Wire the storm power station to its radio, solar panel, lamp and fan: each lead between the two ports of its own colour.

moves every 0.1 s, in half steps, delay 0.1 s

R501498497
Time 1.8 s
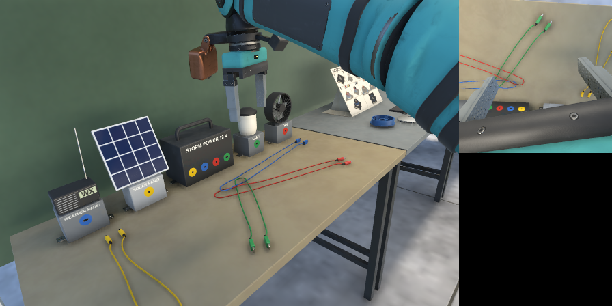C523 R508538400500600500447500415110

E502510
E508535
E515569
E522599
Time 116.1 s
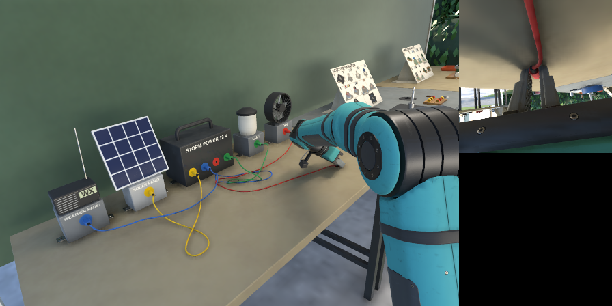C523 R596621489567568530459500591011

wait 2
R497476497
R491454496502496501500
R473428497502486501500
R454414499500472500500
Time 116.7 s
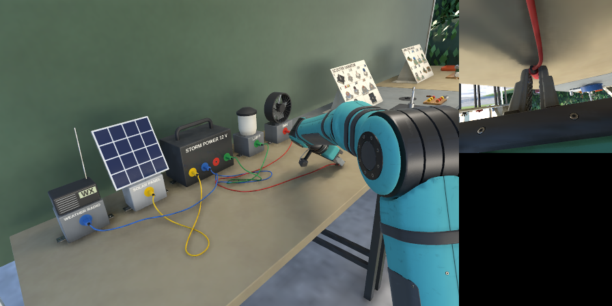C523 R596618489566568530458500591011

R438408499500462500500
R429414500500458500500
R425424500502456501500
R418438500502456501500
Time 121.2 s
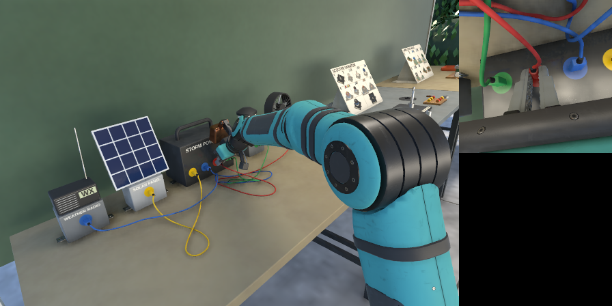C523 R480610493451569554426500433011

R489500509503502503500
hold
hold
R492500509503500503500
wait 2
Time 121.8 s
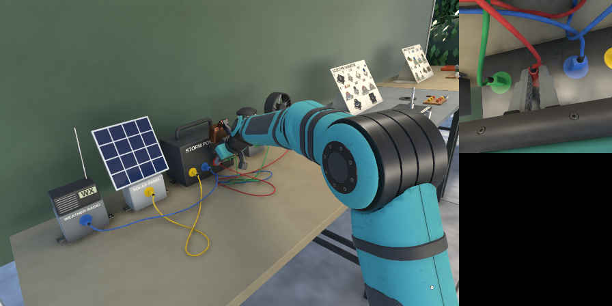C523 R480610494451569554425500433011

hold
R499498501501500501500
R504496496500500500500
hold
R503496494
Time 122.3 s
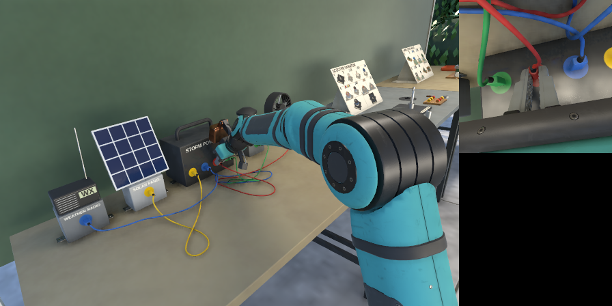C523 R480610494451569554426499433011

R503496494
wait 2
R503496497501500499515
hold
R501496499
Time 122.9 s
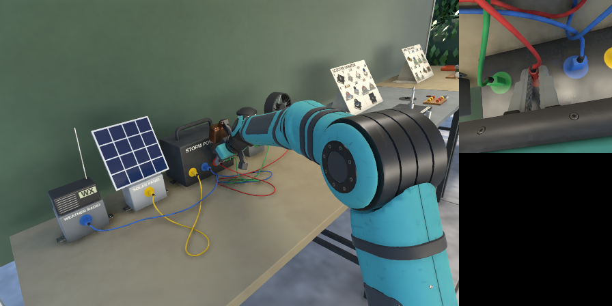C523 R480610494451569554426500433015

hold
hold
hold
R505478491
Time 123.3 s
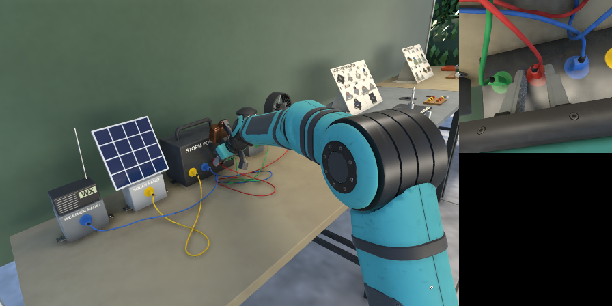C523 R480610494452569554425500433026

R513458482500500500540
R528434463500500500540
R541422445500500500539
R553418429499500499500
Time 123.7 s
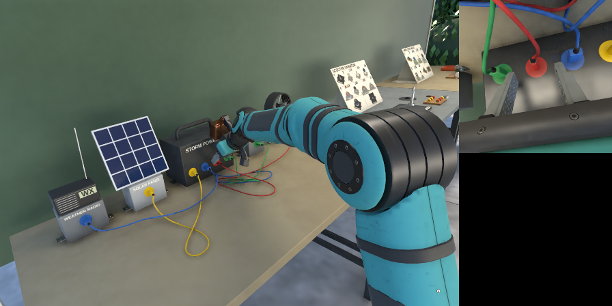C523 R482604491452569554425500433063

R561422420
R562426416
R563426414
R563428414499500499500
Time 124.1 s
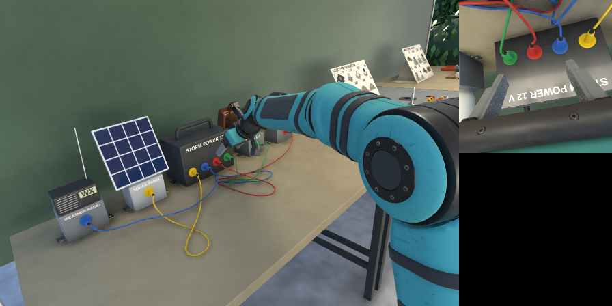C523 R492591479452569554425500433080

R563426414
R563428414
R562426413499500499500
R565428413
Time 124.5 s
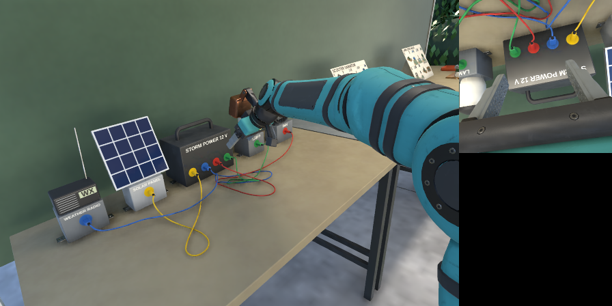C523 R502578464452570554425500433080

R563426414497500497500
R564426413
R563426414
R562428413499500499500
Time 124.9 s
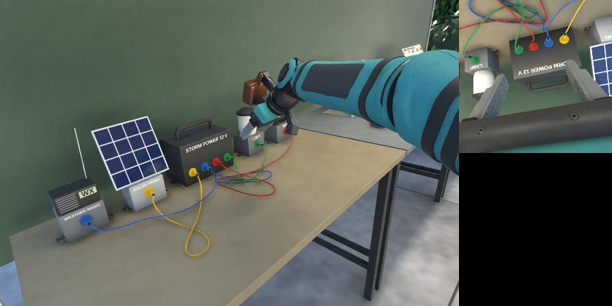C523 R514566449453571553425500433080

R563428414
R562428416499500499500
R559432419
R549444433499500499500
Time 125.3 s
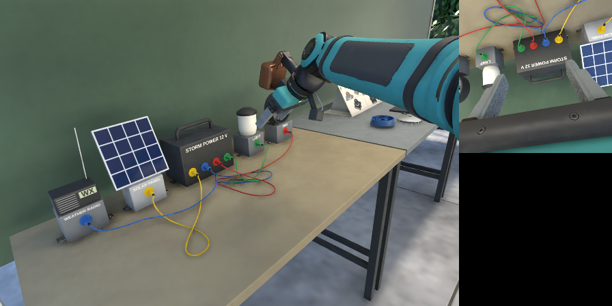C523 R525554434453571552425500433080

R537458450
R521474470
hold
hold
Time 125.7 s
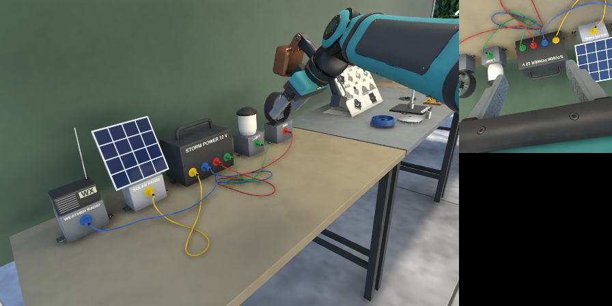C523 R532546425453572552425500433080

hold
hold
hold
hold
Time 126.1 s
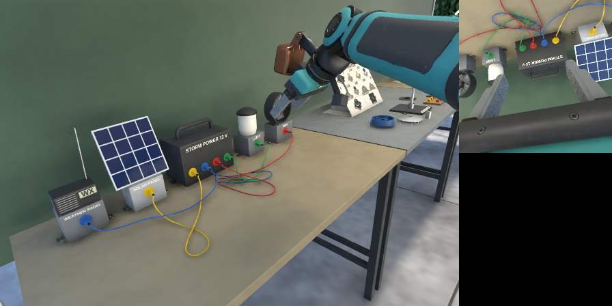C523 R532545425453572552425500433080

hold
hold
hold
hold
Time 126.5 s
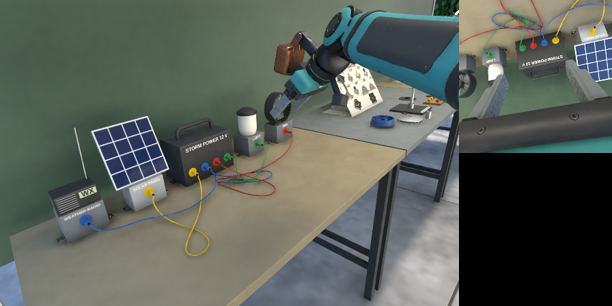C523 R532545425453572552425500433080

done
